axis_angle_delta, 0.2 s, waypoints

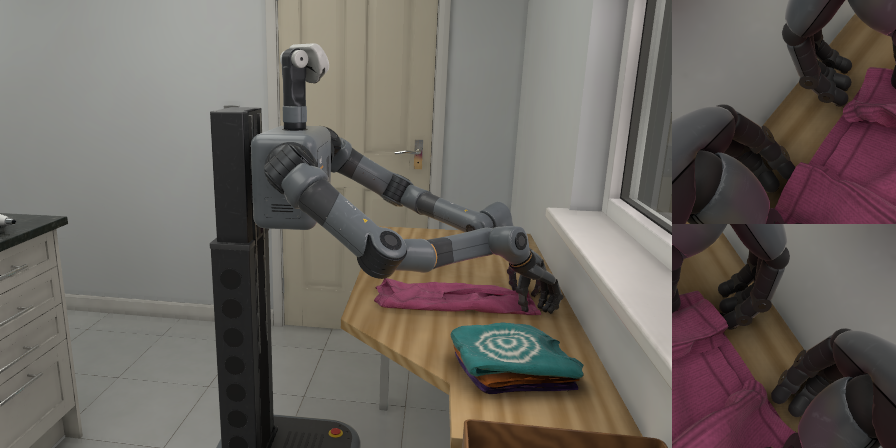R 697 -64 18, 1 0 -100, 90 44 1, 37, tips 17 20 123, 26 74 125, 6 74 125, -15 74 121. L 695 60 18, 0 -1 -100, -92 39 0, 37, tips 17 -20 124, 26 -74 125, 6 -74 125, -15 -74 121. Base. Camera 377 -1522 614, -14 96 -26, 99 14 0

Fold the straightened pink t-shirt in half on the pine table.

right position: -0.1 -0.1 -0.4; rotation: 0.88 -0.29 -0.37 0.1; gripper: 3.1; thumb: 0.0 0.2 0.0; index: 0.0 -0.4 0.0; middle: 0.0 -0.3 0.0; ring: 0.0 -0.2 0.0
left position: -0.1 0.1 -0.3; rotation: -0.51 -0.85 0.16 0.1; gripper: 3.0; thumb: 0.0 -0.2 0.0; index: 0.0 0.3 0.0; middle: 0.0 0.4 0.0; ring: 0.0 0.3 0.0
